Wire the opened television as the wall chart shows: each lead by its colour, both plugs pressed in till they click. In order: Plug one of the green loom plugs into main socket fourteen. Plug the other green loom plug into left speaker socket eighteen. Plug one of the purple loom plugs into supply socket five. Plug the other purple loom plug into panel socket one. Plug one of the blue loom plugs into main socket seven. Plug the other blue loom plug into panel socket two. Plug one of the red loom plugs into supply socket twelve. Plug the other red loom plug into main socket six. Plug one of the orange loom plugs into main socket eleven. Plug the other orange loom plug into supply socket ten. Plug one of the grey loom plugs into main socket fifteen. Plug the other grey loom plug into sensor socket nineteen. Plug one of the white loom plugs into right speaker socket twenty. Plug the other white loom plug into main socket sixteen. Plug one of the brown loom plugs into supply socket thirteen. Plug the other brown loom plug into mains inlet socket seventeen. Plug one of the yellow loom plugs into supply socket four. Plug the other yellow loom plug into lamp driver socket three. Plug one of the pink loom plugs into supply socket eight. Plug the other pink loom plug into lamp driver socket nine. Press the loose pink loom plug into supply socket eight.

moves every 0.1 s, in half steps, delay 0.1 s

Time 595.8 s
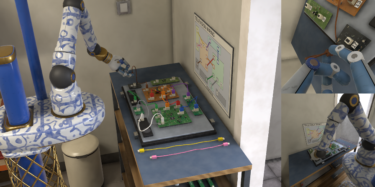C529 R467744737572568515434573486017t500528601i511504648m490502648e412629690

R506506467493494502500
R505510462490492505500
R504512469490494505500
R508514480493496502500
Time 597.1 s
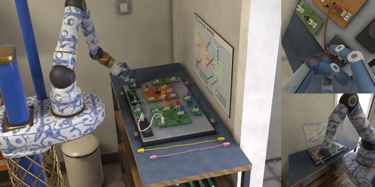C529 R469749728569571514433570476017t500528601i511504648m490502648e415630689

R501506501
R501506501
R502506504
R501506501
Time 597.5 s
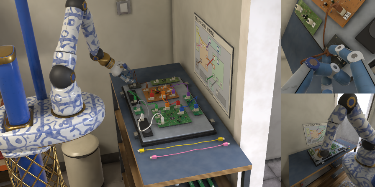C529 R469750729569571514433570476017t500528601i511503648m490501647e415631690

R500506500
R500506500
R500506500
hold
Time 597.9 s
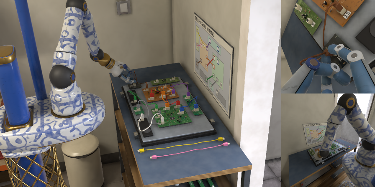C529 R469751729569571514433570477017t500528601i512501648m491500647e415631691

hold
R503504500499500507500
R504504498498500517500
R504502498497502527500
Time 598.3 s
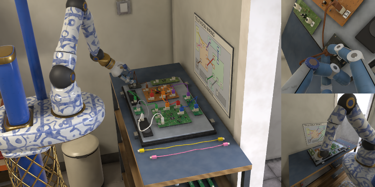C529 R469751729567573513430568476017t500528601i512500647m491499647e416630689

R504502498497502533500
R506502500496502537500
R504502501495502541500
R504504501498502544500
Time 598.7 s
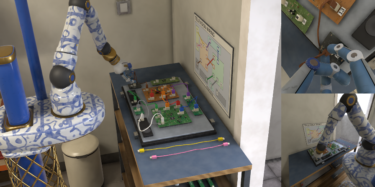C529 R469751729547588510416548476017t500528601i512500647m491498646e425627681

R507504501498502544500
R507504501496500543500
R506504503496500543500
R507504501498502541500
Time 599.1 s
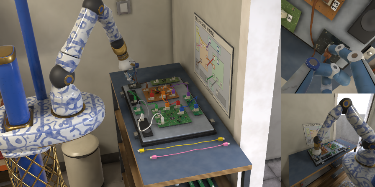C529 R470751729519598507405520476016t500528601i511503648m492499646e443631671

R506502500499502537500
R504502501500500527500
R501502501501500517500
R497504500500500503500
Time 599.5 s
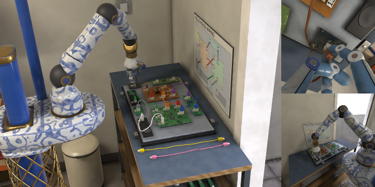C529 R471751730498600506403499477016t500528601i511503648m492500646e452636667

R497504500500500494500
R497502500500500494500
hold
hold
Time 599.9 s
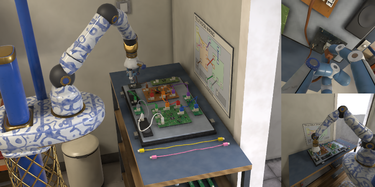C529 R470751730499600506403500477017t500528601i512503648m492499646e452636667

Rt500491518
Rt500489521
Rt500490519
Rt500494511
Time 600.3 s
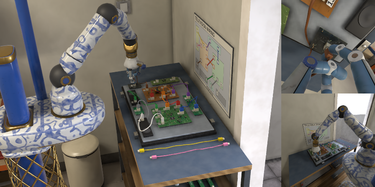C529 R470751730499600506403500477013t500522613i512503648m492499646e452636667

hold
Rt500499502
Rt500499500
hold
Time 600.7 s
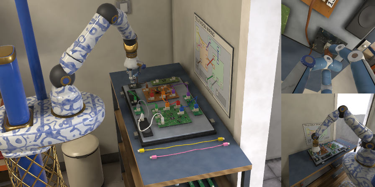C529 R471751730499600506403501477010t500518622i512503648m492499646e452635667

hold
R500506500500486500500
R500508500500476500500
R501508501499484501500
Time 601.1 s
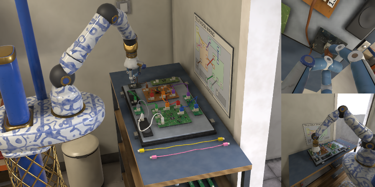C529 R471751730499600506404501471010t500518620i512503648m492499646e453636667

R501510501497494500500
R501512501494498497500
R500512503491498498500
R500514503489494498500
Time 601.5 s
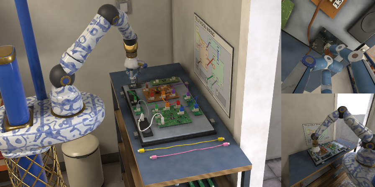C529 R471751730500600504406501466010t500519620i512504648m492499646e453637668

R500516503486490498500
R500516503486492498500
R500516503
R500514500501506501500
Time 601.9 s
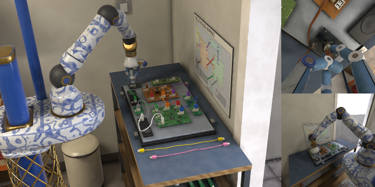C529 R471752731502600494408499461010t500519620i512504648m492499646e452639673

R501514496509512502500
R501516496
R501516499500500500500
R500518500493494499500
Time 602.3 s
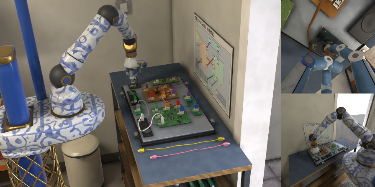C529 R470752730501600498406500465010t500519620i513504648m493499645e452639671

R500520500490492499500t500498503
R501520499496496499500
R503520497501502501500
Rt500499500
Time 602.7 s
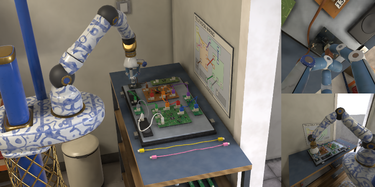C529 R470753731502600494408500462010t500518621i513504649m494498644e452639673

Rt500499498
R503516497t500499499
R503514497
hold
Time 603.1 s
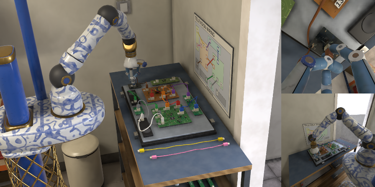C529 R470753731502600495407500463010t500519618i513504649m494498644e452639673

R503514497500500500500t500499502
hold
Rt500499503
hold
R503512497
R503508497t500498503
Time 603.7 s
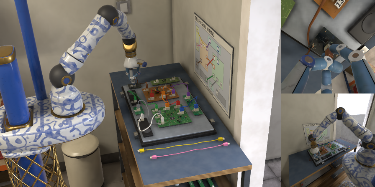C529 R470753731502600495407500463010t500519620i513504649m493498645e452639672

hold
R501506499t500498504
Rt500499503
R501506499t500499500m509502497
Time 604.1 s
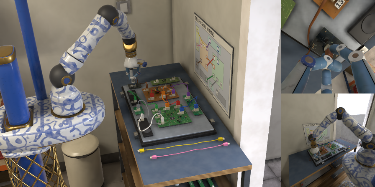C529 R471752731502600495407500463010t500518622i513504649m493499645e452639672

Rt500499499
Rm510501497
Rt500507490
Rt500509487
Rt500508487
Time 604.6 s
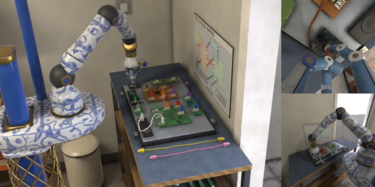C529 R471752731502600495407500463012t500521616i513505649m493499645e452639672

Rt500504490
Rt500502493
Rt500501495
hold
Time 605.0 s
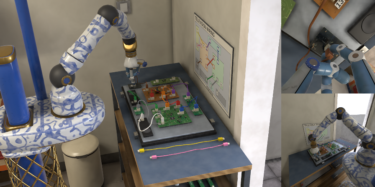C529 R470752731502600495407500463016t500528603i513505649m493499645e452639672

hold
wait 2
Rt500500502i509505500m492505500
Ri508505499
Ri508505499
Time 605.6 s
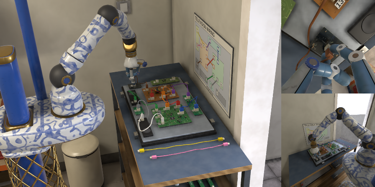C529 R471752731502600495407500463017t500528601i514505649m493499645e452639672

Rt500500498i508505500m492505499
Ri504503500m491507500
Ri502503500m490509502
Ri500502499m492508503
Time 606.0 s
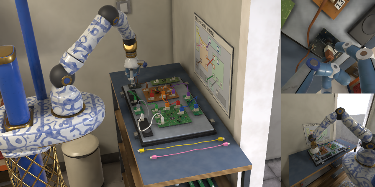C529 R471753730502600495407500463031t500528601i523511648m484504644e452639672

hold
Rt500500501m499503501
Ri500501499
Rt500500502
hold
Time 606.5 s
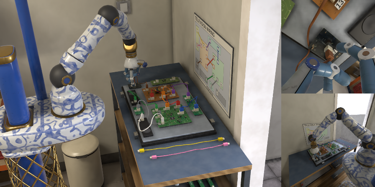C529 R471753730502600495407500463038t500528602i523513647m477513647e452639673

Rt500496511
Rt500486525
Rt500486524
Rt500489518
Rt500494509
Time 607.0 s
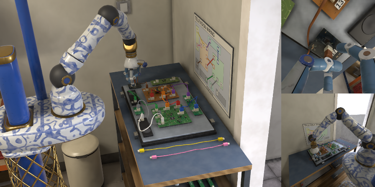C529 R471753730502600495407500463031t500517624i523513646m477513647e452639672

Rt500496506
Rt500495505
Rt500495501
Rt500489504
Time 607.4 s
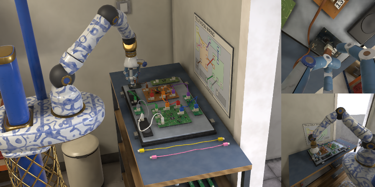C529 R470752731502600495407500463030t500516627i523513646m477513647e452639672

Rt500489504
Rt500489504
Rt500489504
Rt500491503
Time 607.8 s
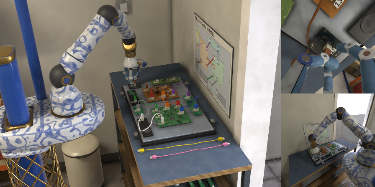C529 R470752730502600495407500463027t500511624i523513646m477513647e452639672

Rt500495500
Rt500500496
R506506500501502501500t500505494
R504508498501504501500t500505499
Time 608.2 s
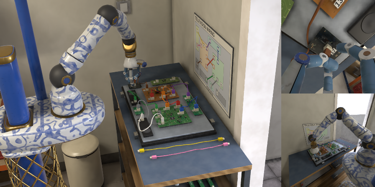C529 R470753731502600496407500463027t500512617i523513646m477513647e452639672

R503508497501504501500t500504503
R501506499t500501506
R500508497501496501500t500499507
R499510499501492501500t500498508
